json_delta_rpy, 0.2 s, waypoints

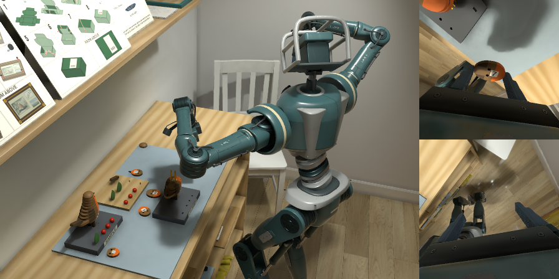R 287 -302 1187, 0 0 -100, 0 -100 0, 110. L 293 337 1002, -9 -19 -98, 89 -46 1, 66. Base. Camera -827 1312 1979, 62 -58 -53, -68 -74 2

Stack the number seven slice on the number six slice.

{"right": {"position": {"x": -0.1, "y": 0.0, "z": 0.1}, "rotation": {"roll": -0.1, "pitch": 0.0, "yaw": 0.0}}, "left": {"position": {"x": -22.0, "y": 56.1, "z": 22.1}, "rotation": {"roll": 0.3, "pitch": 0.5, "yaw": -14.3}, "grip": 0.51}, "base": {"forward": 0.1, "left": 0.0, "turn_left": 0.0}}
